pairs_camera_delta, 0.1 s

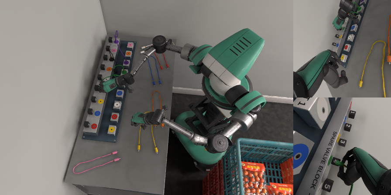R -307 -81 1585, -71 -21 67, -60 67 -43, 1, tips 18 36 106, 19 58 108, 7 45 63, -10 42 56, -22 41 51. L -44 162 1347, -16 67 73, 75 56 -35, 11, tips 18 -28 106, 18 -65 108, 6 -44 74, -10 -40 66, -22 -39 60. Base. Camera 1412, -2 -52 -86

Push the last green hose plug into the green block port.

R: position x=-5 y=+2 z=+9 rotation rx=+0.6 ry=+1.1 rz=-0.6 grip=-1 thumb thumb_x=+3 thumb_y=+26 thumb_z=-20 index index_x=+6 index_y=-27 index_z=-21 middle middle_x=+0 middle_y=+0 middle_z=+0 ring ring_x=+0 ring_y=+0 ring_z=+0 little little_x=+1 little_y=-1 little_z=+1 | L: position x=+0 y=+0 z=+0 grip=+1 thumb thumb_x=+0 thumb_y=+1 thumb_z=+0 index index_x=+0 index_y=+0 index_z=+0 middle middle_x=+0 middle_y=-1 middle_z=+0 ring ring_x=+0 ring_y=+0 ring_z=+0 little little_x=+1 little_y=+0 little_z=+1 | base forward=+0 left=+0 turn_left=+0.0
